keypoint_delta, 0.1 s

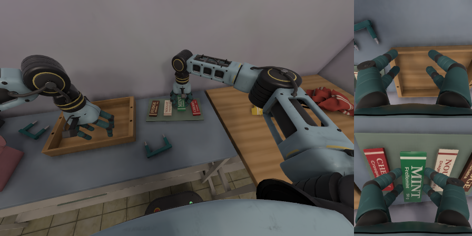R 23 448 451, 0 100 0, -100 0 -5, 37, tips 19 -26 130, 19 27 131, -19 26 130, -19 -27 131. L -276 365 221, 0 100 -1, -99 0 -17, 55, tips 19 35 131, 19 -35 131, -19 -35 131, -19 35 131. Base. Camera 511, 0 79 61, 100 0 0

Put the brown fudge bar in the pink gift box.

R516454482485500500514500500t500508498i500484496m500490497r500513497 L536515551495499504505499498t500500499i500500500m500500500r500500500 B500500500
